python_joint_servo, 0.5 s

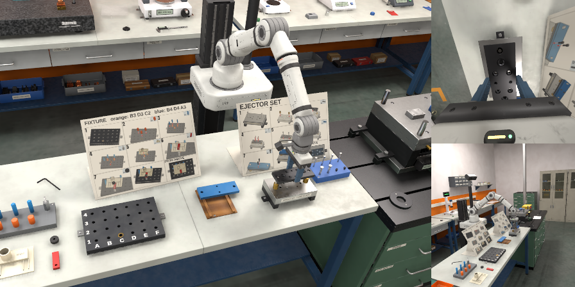R joints -4 48 82 0 50 93, 692 48 117, 0 0 -100, -100 -1 0, 56. Torso joints 562. Base. Camera 1645 -670 1150, -72 29 -63, 32 95 8
arm.servo_j([-0.075, 0.844, 1.423, 0.002, 0.870, 1.630])
arm.gripper.move(0.056)
torso.move(0.562)
base.move(0.000, 0.000, 0.000)

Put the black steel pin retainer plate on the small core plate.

arm.servo_j([-0.075, 0.860, 1.428, 0.002, 0.849, 1.631])
arm.gripper.move(0.046)
base.move(0.000, 0.000, 0.001)
